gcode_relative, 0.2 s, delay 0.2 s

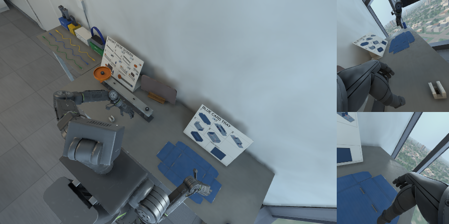R 351 -397 134, 20 4 -98, 32 -95 3, 81, tips 12 -8 104, 18 87 105, 3 87 105, -10 88 102, -24 87 86. L 382 308 116, -11 -17 -98, -39 91 -11, 57, tips 12 -4 104, 17 -74 105, 4 -74 105, -10 -75 102, -23 -76 91. Base. Camera 62 -185 1251, 43 22 -87, 63 -77 12

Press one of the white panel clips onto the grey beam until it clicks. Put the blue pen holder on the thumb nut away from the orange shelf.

T1 G91 G1 X-15.3 Y-42.1 Z6.6 A0.9 B-3.4 C-2.2 S80.6
T2 G91 G1 X-8.7 Y18.1 Z-3.2 A-2.1 B2.6 C7.4 S56.9
